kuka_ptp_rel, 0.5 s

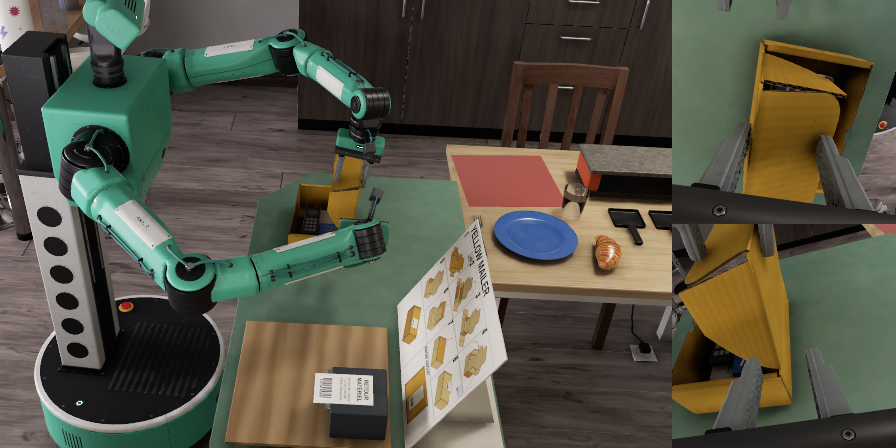R joints 76 43 -72 74 138 -72 -72, 684 -160 158, -11 89 -45, 99 9 -6, 36. L joints 106 1 -98 58 116 -97 -32, 648 -59 219, -17 0 -99, -99 -3 17, 53. Torso joints 539. Base. Camera 730 -1632 1208, -6 81 -58, 99 10 4

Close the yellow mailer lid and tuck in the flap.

R: PTP_REL {A1 0.45, A2 -8.00, A3 -4.39, A4 -7.08, A5 -10.33, A6 -2.49, A7 -5.77}
L: PTP_REL {A1 5.07, A2 6.55, A3 -3.91, A4 27.52, A5 -11.58, A6 14.96, A7 18.81}
L: GRIP(52.4)
SET_torso({t1 -1.0})
